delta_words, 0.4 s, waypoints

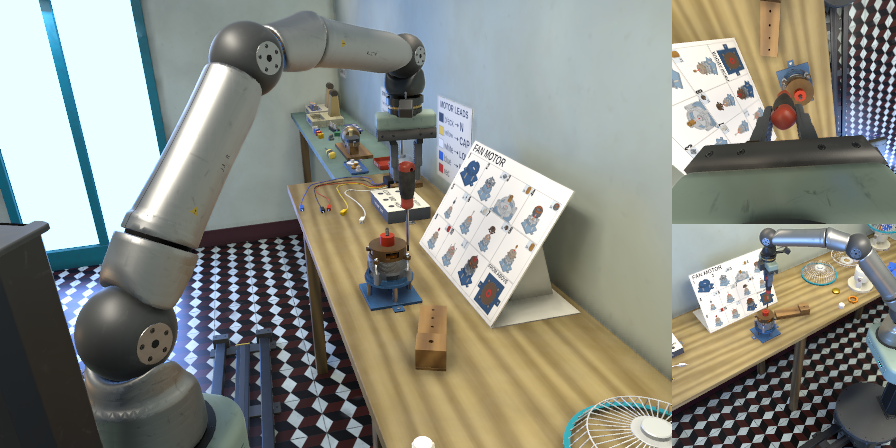R 117 324 1035, 0 100 0, -100 0 0, 31. Base. Camera 610, -2 38 93, 100 7 0

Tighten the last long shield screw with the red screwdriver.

R right 2 up 1 ccw 52 close 9 B500500500
